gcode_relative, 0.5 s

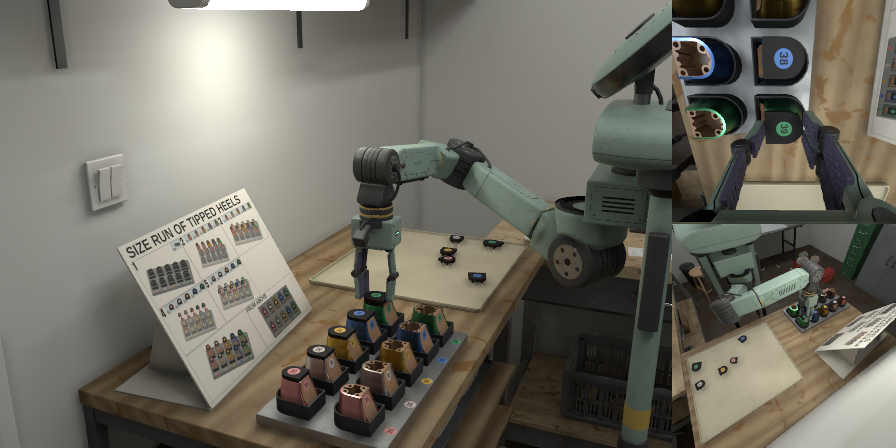R 582 213 950, 0 0 -100, 100 1 0, 46. Base. Camera 82 1337 1451, 44 -85 -29, -89 -46 -2

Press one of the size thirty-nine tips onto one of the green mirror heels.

G91 G1 X0.0 Y-0.9 Z-12.8 A0.0 B0.5 C-0.1 S35.3
